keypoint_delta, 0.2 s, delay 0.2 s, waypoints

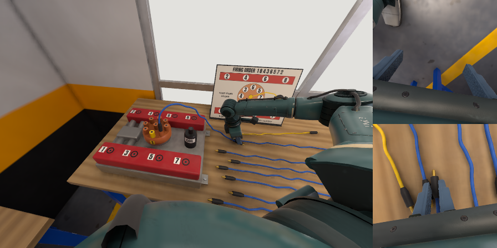R 266 489 404, 43 90 -7, -17 1 -98, 15. L -361 895 -188, 2 100 0, -94 2 -33, 110. Base. Head -20 43. Camera 1319, 0 68 73, 100 0 0

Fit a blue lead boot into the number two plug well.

R480453499466513491470513519 L501500500500500500500500500 B500500500
